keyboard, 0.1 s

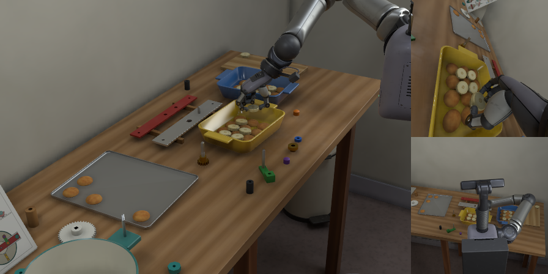R 111 758 1477, 0 100 0, -99 0 -16, 17, tips 13 18 90, 14 59 92, 6 36 60, -8 34 53. Base. Camera 822, -1 49 87, 100 3 0

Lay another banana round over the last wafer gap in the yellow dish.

> x1
